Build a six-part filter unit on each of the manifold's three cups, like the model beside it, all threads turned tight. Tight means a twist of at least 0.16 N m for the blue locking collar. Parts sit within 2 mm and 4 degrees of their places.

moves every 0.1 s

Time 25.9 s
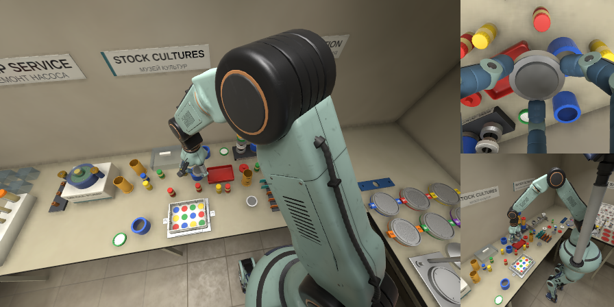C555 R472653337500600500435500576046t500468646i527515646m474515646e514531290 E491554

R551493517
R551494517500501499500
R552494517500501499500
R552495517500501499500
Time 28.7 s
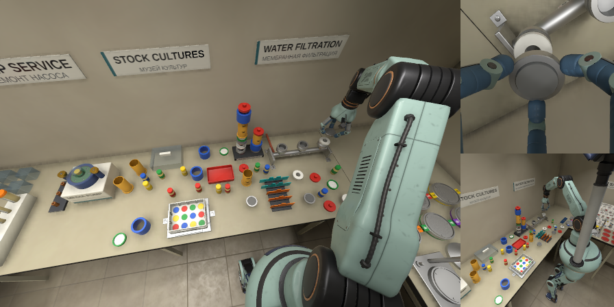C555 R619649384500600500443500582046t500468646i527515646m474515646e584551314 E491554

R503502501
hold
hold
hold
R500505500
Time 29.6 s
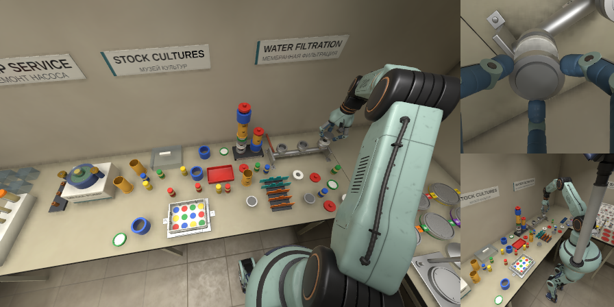C555 R621657384499600500444499583046t500468646i527515646m474515646e585555315 E491554

R500513500
R500510500
R499508500
R500506500
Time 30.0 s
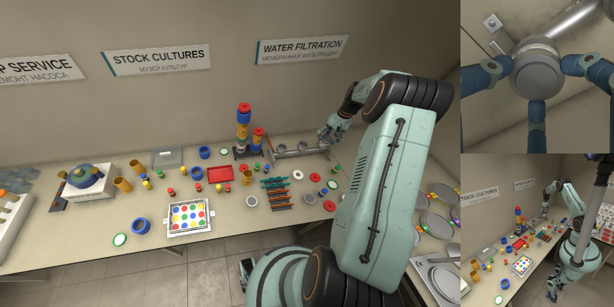C555 R621662384499600500444499583046t500468646i527515646m474515646e586558317 E491554

R500504500
R500503500
R500502500
hold
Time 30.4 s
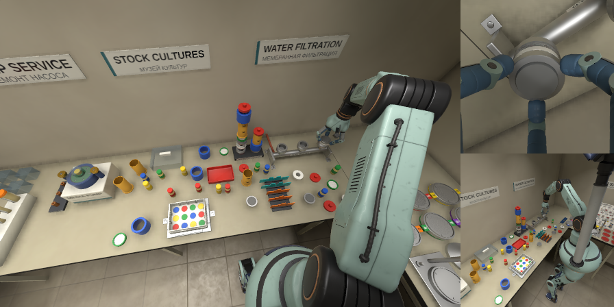C555 R621663384499600501444499583046t500468646i527515646m474515646e586559317 E491554

hold
R500501500t500506498i493496498m507496497
Rt500502499i498499499m503499499
R500500499t500499500i501501500m499501500
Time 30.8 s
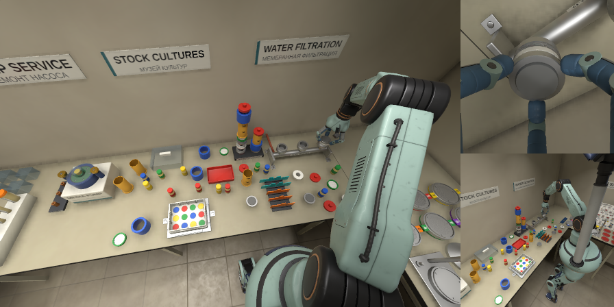C555 R621664384499600501444499583047t500468646i528516646m473515646e586559317 E491554

Rt500497500i503501500m497502500
R500500500t500497500i502501500
hold
Rm498501500
Ri501501500
Rt500499501m498501501
Ri501501501
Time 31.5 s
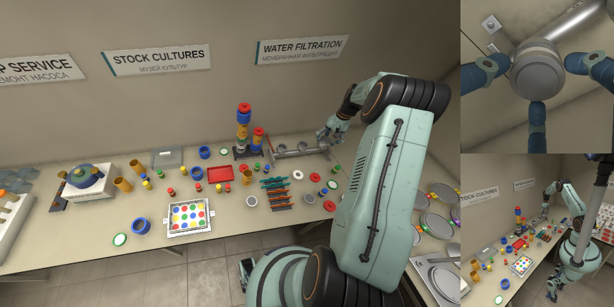C555 R621664384499600501444499583055t500464646i531518646m469518646e586559317 E491554

R500499500
R500493500
R500486499
R501479493500499500500
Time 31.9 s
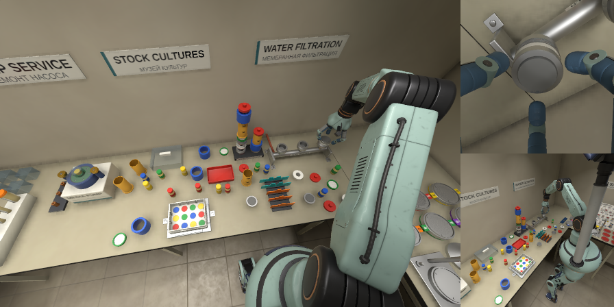C555 R621659383499600501444499583057t500464647i531518647m469518647e586557316 E491554

R502476484500497500500
R504484469500493499500
R505497457499487499500
R506507452499482500500
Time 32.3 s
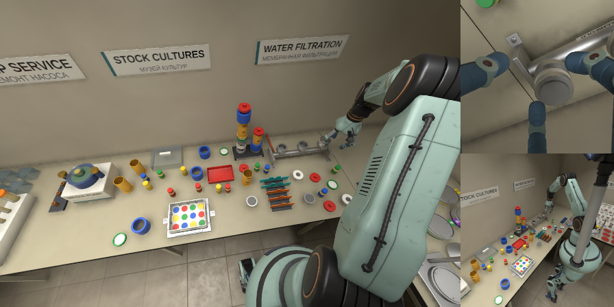C555 R622654372500600500435500576057t500464647i531518647m469518647e585545309 E491554

R506513453500479500500
R505518455500478499500
R505522457499477499500
R504527461499476499500
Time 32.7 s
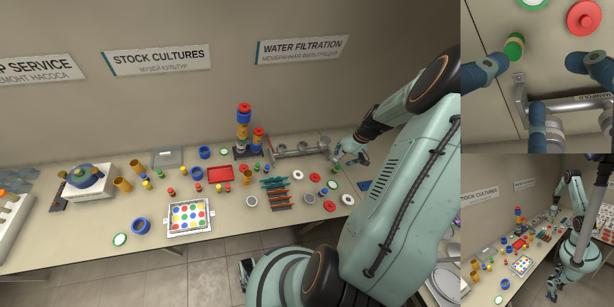C555 R625663350500600501412500547057t500464647i531518647m469518647e587539302 E491554

R504533466499477500500
R504536472499480500500
R503536478500484499500
R502532484500489499500
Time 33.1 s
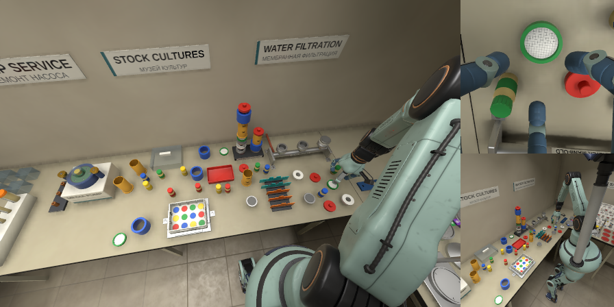C555 R626677339500600500403500522057t500464647i531518647m469518647e593543303 E491554

R501526489500494500500
R500518494500497500500
R500511498
R500504500
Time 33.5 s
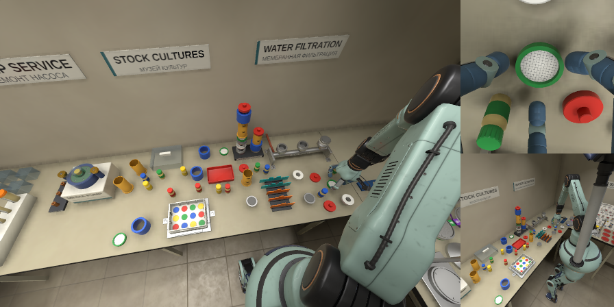C555 R626686336500600500401500516057t500464647i531518647m469518647e596548305 E491554

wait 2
R500500500
R500501500
R499505500
R499510500
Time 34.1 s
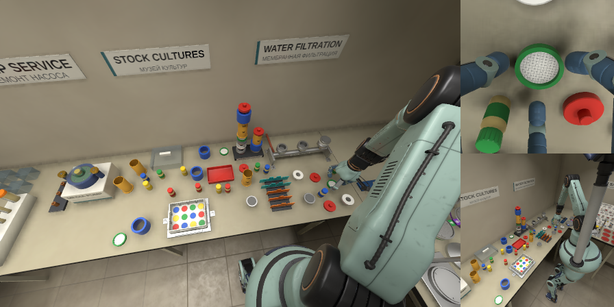C555 R626687336500600500401500516057t500464647i531518647m469518647e596549305 E491554

R499511500
R500509500t500506500i495497500m505497500
R500507500
R500504500t500506500i495497500
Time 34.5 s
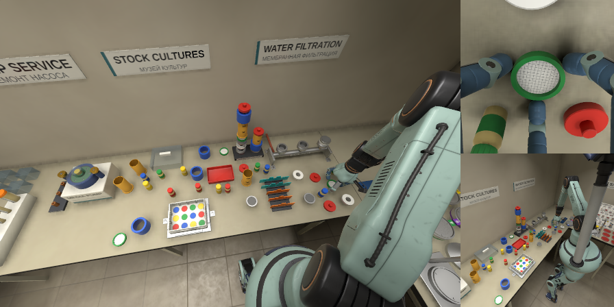C555 R626691336500600500401500516049t500468647i529516647m472516647e597552307 E491554

Rt500505500i495497500m505497500
Rt500502499i498499499m502499499
Rt500505498i494497498m507496498
Rt500508497i489494496m511494496
Rt500509497i488493496m512493496
hold
R500500500
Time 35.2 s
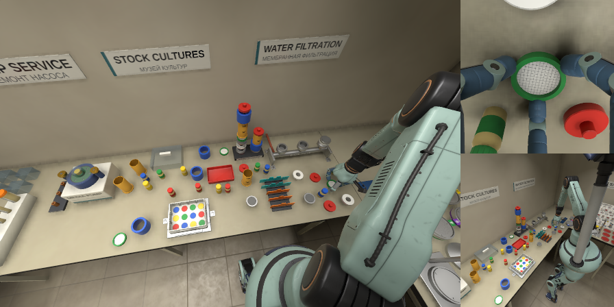C555 R626691336500600500401500516045t500471646i527516646m474515646e597552307 E491554

R500494501
R500485501
R500473503500502500500
R499464505499504500500
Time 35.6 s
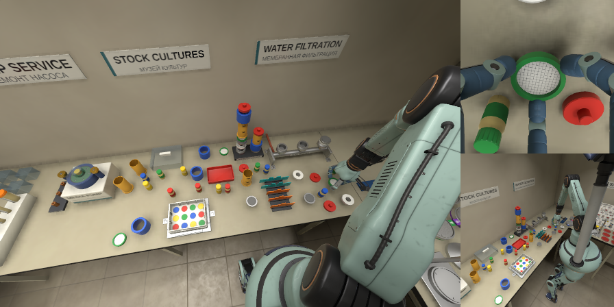C555 R626684337500600500402500518045t500470646i527516646m474515646e595547305 E491554

R498457512499509500500
R498453520500514500500
R498454526500518501500
R497457531500520501500
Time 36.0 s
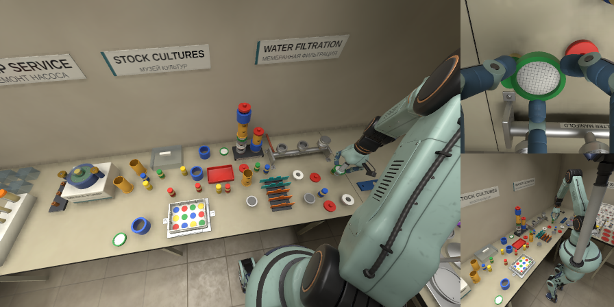C555 R625665344500600500407500536045t500470646i527515646m474515646e588538300 E491554

R496461535500522500500
R496465539500523500500
R495470543500523501500
R495476546500522501500
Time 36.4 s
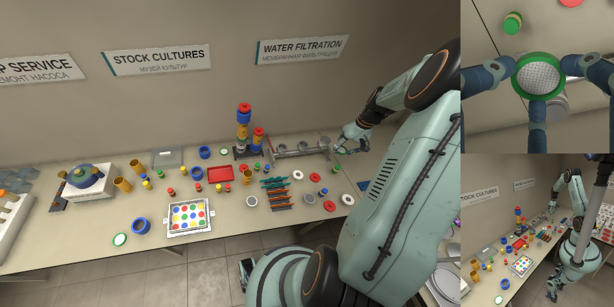C555 R623649361500600500424500565045t500470646i527515646m474515646e584537302 E491554

R495486547500519500500
R495494546500515500500
R496503537501510500500
R497509528501506500500
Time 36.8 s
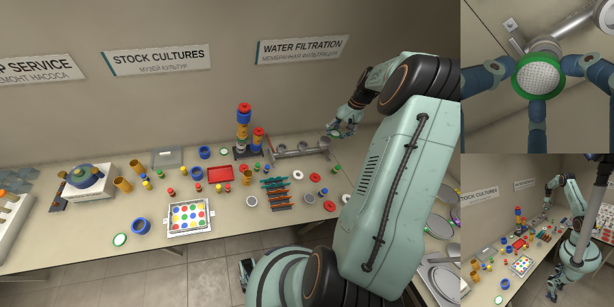C555 R622646380500600499441501581045t500470646i527515646m474515646e584547311 E491554

R498510516501503500500
R499508507
R500504501
R500502500
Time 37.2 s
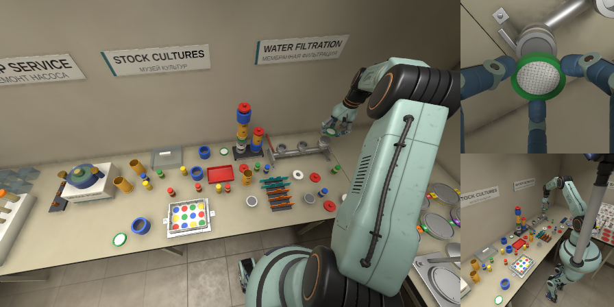C555 R621649384500600500443501582045t500470646i527515646m474515646e584552314 E491554

hold
hold
R501506499
R501513498
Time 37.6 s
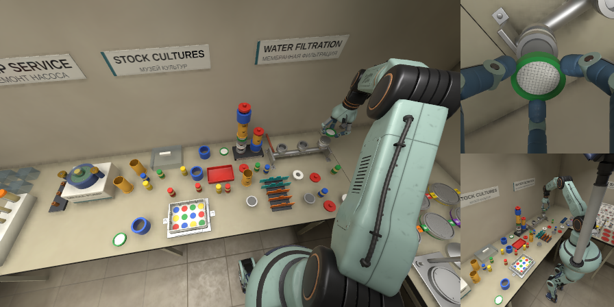C555 R621650384500600500443500582045t500470646i527515646m474515646e584552314 E491554

R500518498
R500520499
R500518499
R500513499
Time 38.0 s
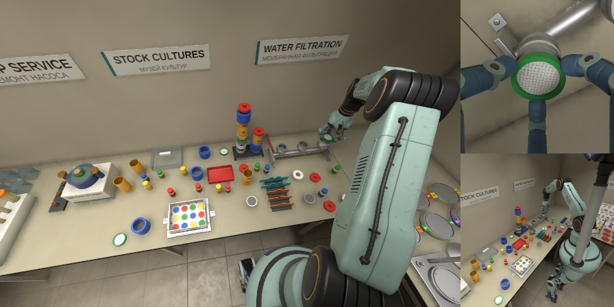C555 R621659383500600500443500582045t500470646i527515646m474515646e585555316 E491554

R500508500
R500506500
R500504500
R500503500
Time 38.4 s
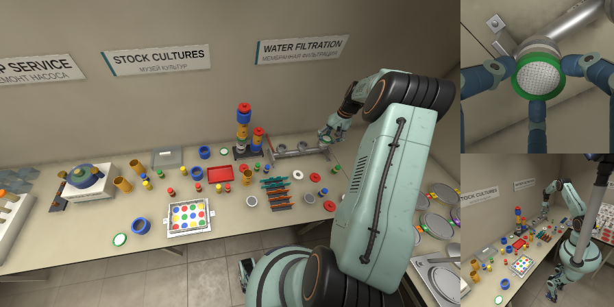C555 R621661383500600500443500582045t500470646i527516646m474515646e586557316 E491554

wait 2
Rt500506498i492495498m508495497
Rt500502499i497498499m503498499
Rt500499500i501500500m499501500
Rt500497500i503502500m497502500
Rt500495500i504502500m496502500
hold
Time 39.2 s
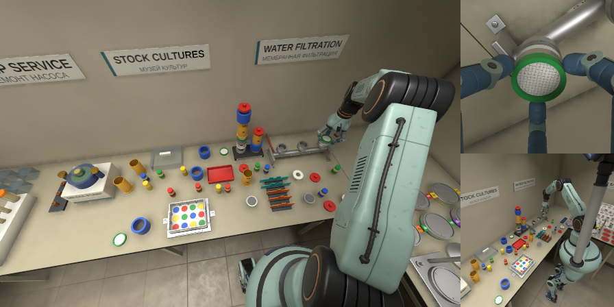C555 R621661383500600500443500582050t500468646i529517646m472517646e586557316 E491554

Rt500497500i501501500
Rt500498500
Rm499501500
hold
Ri501500500
hold
R500499500
R500492500
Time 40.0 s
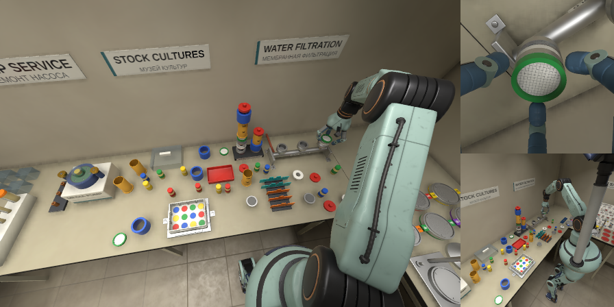C555 R621661383500600500443500582057t500464646i532518646m469518647e586557316 E491554

R498485499
R488481494
R475480489
R462485483500499500500t500503499i495498499m505497499
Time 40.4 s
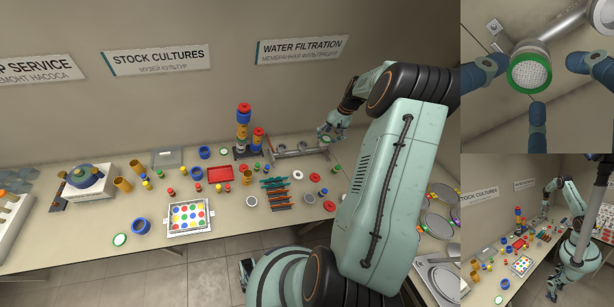C555 R616654381500600500443500582057t500464646i532518646m469518647e582549313 E491554

R453492479500497500500t500502500i498499500m502499500
R450498478499496500500t500503499i496498499m504497499
R448502477499496501500t500499501i501500501m499500501
R448504477499496501500t500500501i501500501
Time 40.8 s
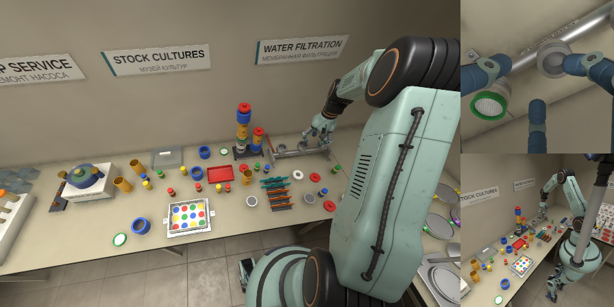C555 R595652372501600500439500579051t500466646i529517646m472516646e571537307 E491554

R449505477499495501500t500499501
R450506477500495500500
R450506477500495500500
R449505477500495501500
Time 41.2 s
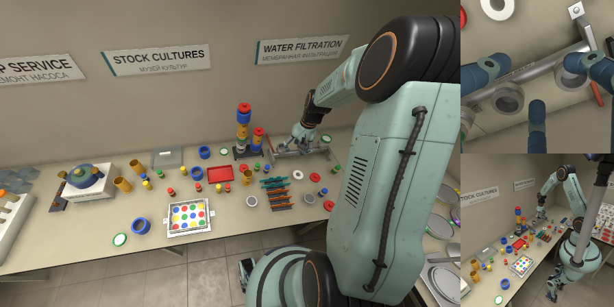C555 R573655362501600500434500575053t500465647i530517647m470517647e560531302 E491554

R448506477499495501500
R449506478499495501500
R449506478500495501500
R450506477500495501500
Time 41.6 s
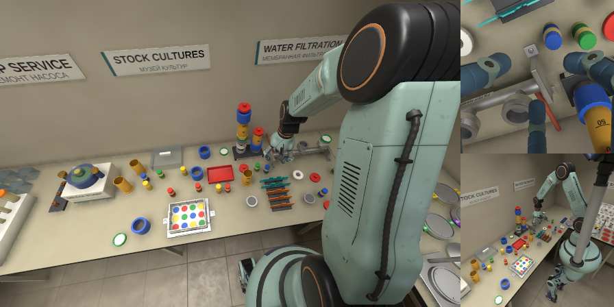C555 R550657352500600500428500569053t500465647i530517647m470517647e550527298 E491554

R450506477499496500500
R452507479499497500500
R457508481500497501500
R466511484
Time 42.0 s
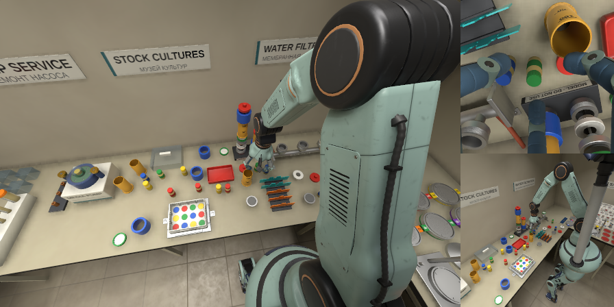C555 R530660343501600500424501565053t500465647i530517647m470517647e540526296 E491554

R475513488
R485512494
R494509498
R498505499
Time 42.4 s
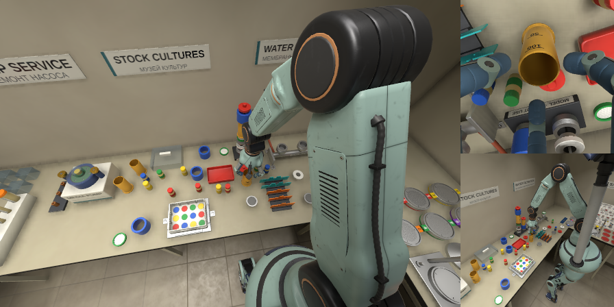C555 R522665340500600500424500565053t500465647i530517647m470517647e536528298 E491554

hold
hold
hold
R501507502
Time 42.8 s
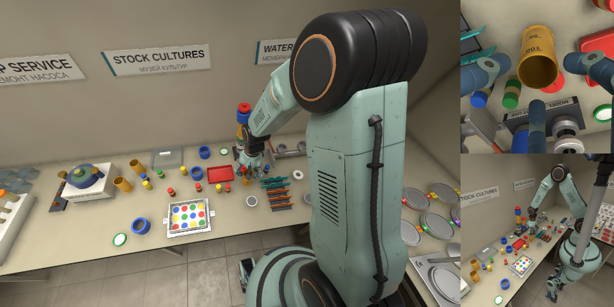C555 R522666340500600500424500565053t500465647i530517647m470517647e535529298 E491554

R500516504
R500523503
R500527501
R500527499
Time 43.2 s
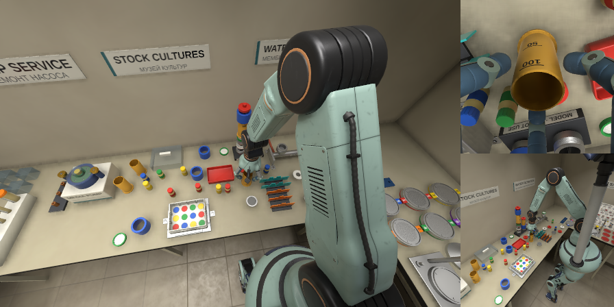C555 R522675341500600500424500565053t500465647i530517647m470517647e534535304 E491554

R500525499
R500520500
R501515500t500506500i494497500m505497500
R500509500t500511500i490495500
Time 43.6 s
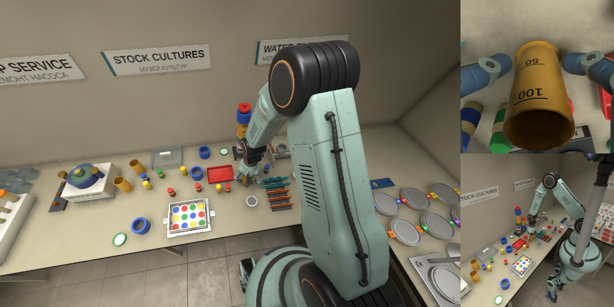C555 R522684341500600500424500565052t500466647i529517647m471517647e532541310 E491554

R500506500t500505500i495497500m505497500
Rt500505500i495497500m506497500
Rt500502499i497498499m503499499
Rt500506498i492495497m506497497
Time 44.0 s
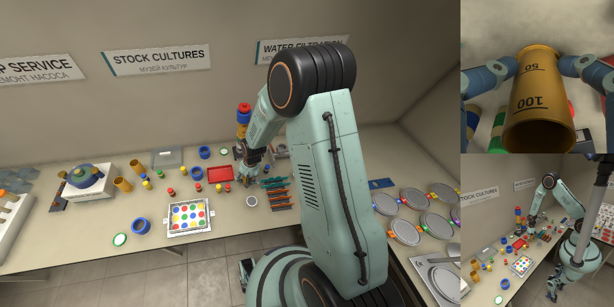C555 R522685341500600500424500565041t500472647i525514647m475514647e532542311 E491554

Rt500509497i488493495m510494496
Rt500508497i491494496m508495496
Rm508495497
R500499500
R500493500t500507498
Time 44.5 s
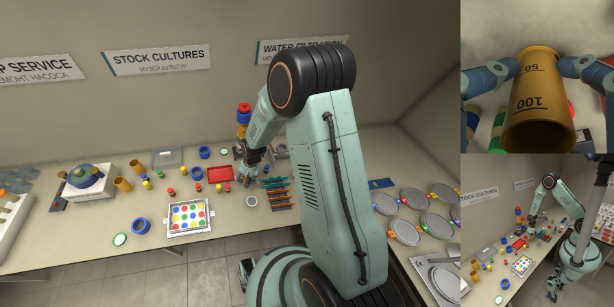C555 R522685341500600500424500565039t500473647i524514647m476514646e532542311 E491554

R501485500
R505475502
R511468505
R520464509500501500500
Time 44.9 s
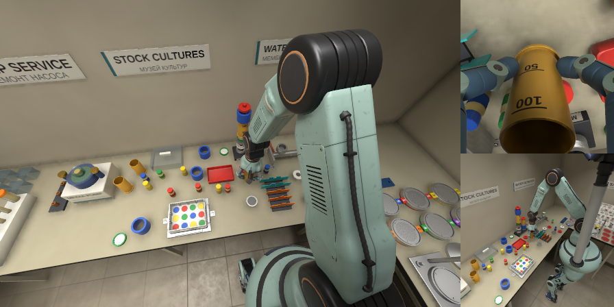C555 R524675342500600500424500565039t500473647i524514647m476514646e535535305 E491554

R527462512500502500500
R533463515499503500500
R536467516499503500500t500509497i490493496m509495497
R539471518500503499500i489493495m510494496
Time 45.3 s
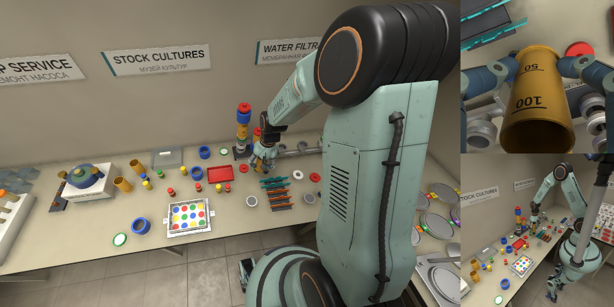C555 R538660348499600500426500568039t500473647i524514647m476514646e544527298 E491554

R541474518500503499500t500510496i488492495m511494496
R542478519500504499500
R543480520500504500500
R544482520500504500500t500508497i490493496m509494496
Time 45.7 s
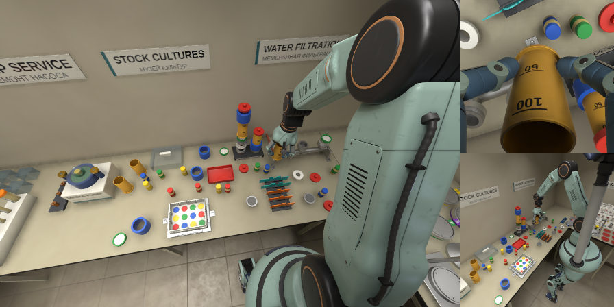C555 R556649356499600500430500572039t500473646i523514647m476514646e553525295 E491554

R544484520500504499500t500507498i492494497m507495497
R544485520500504499500
R545486520500505499500
R546487520501505499500
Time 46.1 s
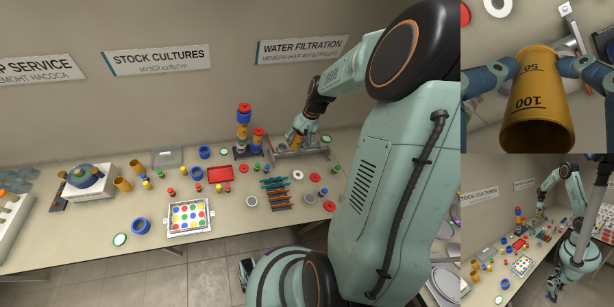C555 R576642364500600499435500576039t500473647i524514647m475514646e561527298 E491554

R546488521501504499500
R546489521500503500500
R546490521500503500500m507496498
R547492521500504499500
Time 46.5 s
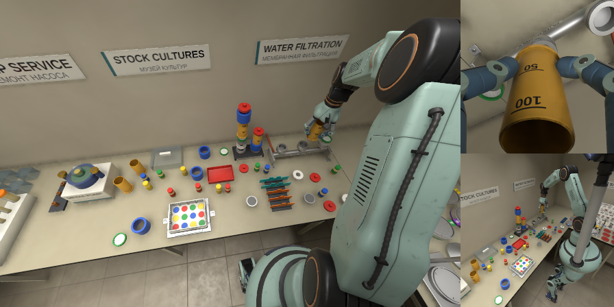C555 R596637373499600500439500580039t500473647i524514647m475514646e570533302 E491554

R547494520500503499500m508496498
R544498519501502500500t500508497m508495497
R540502518501502500500t500509497i490493496m509494497
R531508514t500508497i492494497m508495497
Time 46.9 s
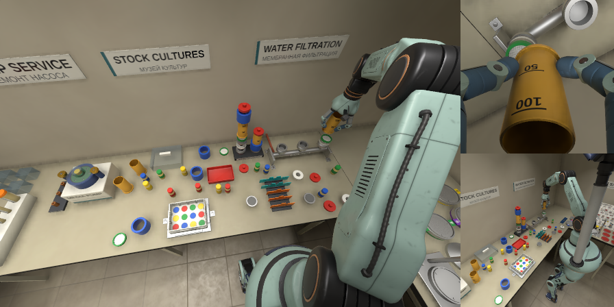C555 R615636381499600500443500582039t500473647i524514647m475514647e580543309 E491554

R522513510500501499500m507495497
R512513505
R504510502
hold
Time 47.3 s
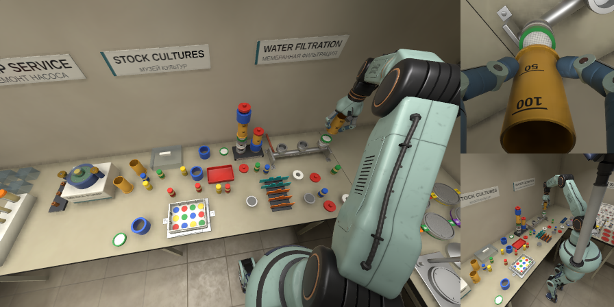C555 R621641384500600499443501582039t500473647i524514647m475514646e584549312 E491554

hold
hold
R500507499
R499514498
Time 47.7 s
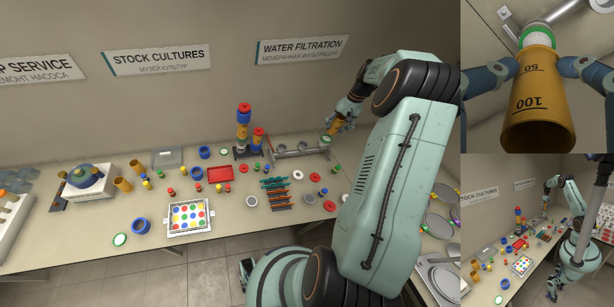C555 R621642384500600500443500582039t500473647i524514647m475514646e584549312 E491554

R499519498
R499521500
R500518500
R500513500
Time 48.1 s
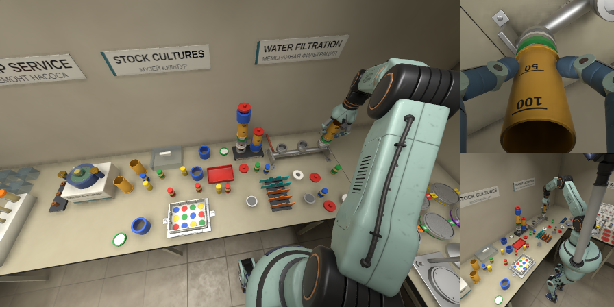C555 R621650383500600500443500582039t500473647i524514647m475514646e584552314 E491554

R500509499
R500506500
R500504500
R500503500
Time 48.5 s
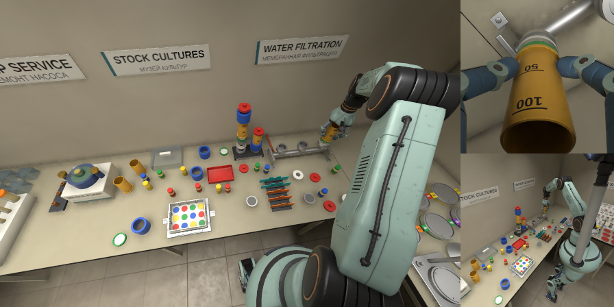C555 R621654383500600500443500582039t500473647i524514647m475514646e585553315 E491554

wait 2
Rt500504499i496497499m504498499
R500500500t500499500i500499500m501500500
Rt500498500i502501500m498501500
Rt500496500i504502500m496502500
Rt500494500i506503500m494503500
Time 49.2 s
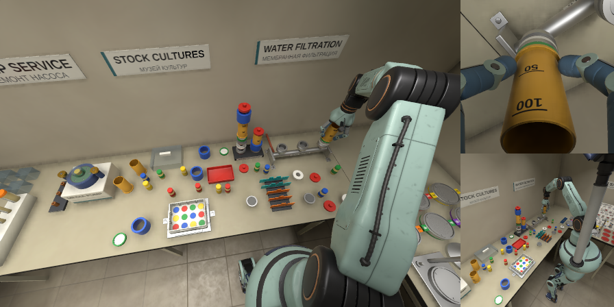C555 R621654383500600500443500582045t500470647i526515647m473515647e585553315 E491554

R500499500t500498500i502501500m498501500
R500493500t500490500i509505500m492505500
R500484500
R500473500t500492500
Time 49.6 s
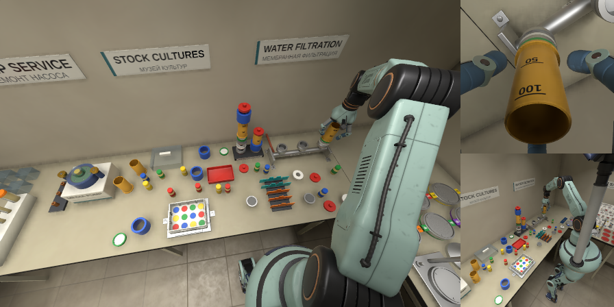C555 R621651383500600500443500582061t500462647i533519647m467519647e584552314 E491554

R499464500
R492459497
R481460492
R466474486500501500500
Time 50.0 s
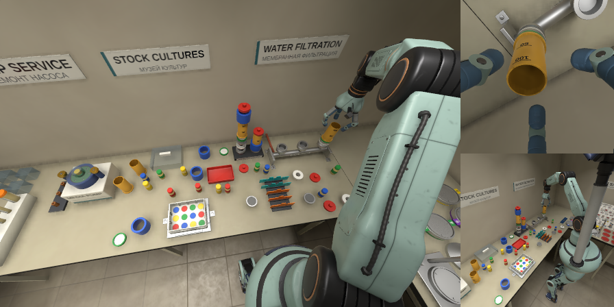C555 R615633381500600500444500583067t500459647i536521647m464521647e580543309 E491554

R455490481
R449500478500502500500
R449503478500503501500
R449505478499503501500
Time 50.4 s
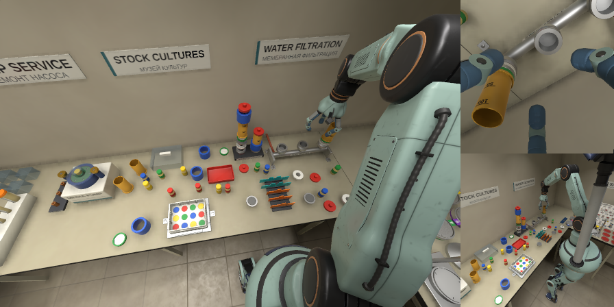C555 R593633372500600501447500584067t500459647i536521647m464521647e569530300 E491554

R449506478499502501500
R449507479499503500500
R450508479500503500500
R449509478500503501500
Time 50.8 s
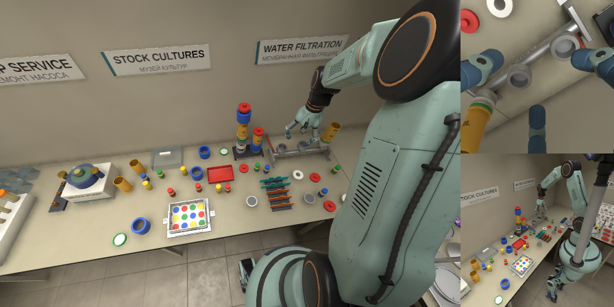C555 R571636362501600501450500587067t500459647i536521647m464521647e559524294 E491554

R450509478499504501500
R450509480499504501500
R449510481500504501500
R448511483500504501500
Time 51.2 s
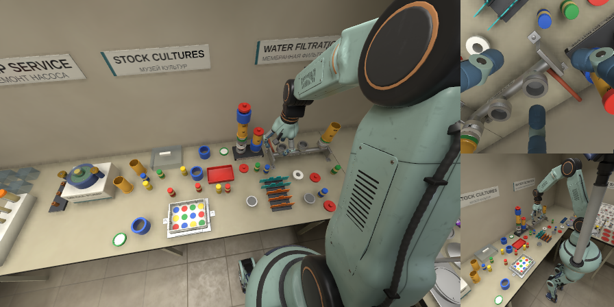C555 R549641354501600500456500590067t500459647i536521647m464521647e551521289 E491554

R448511484500503501500
R448511487499503501500
R447512489499504501500
R446514493500504501500
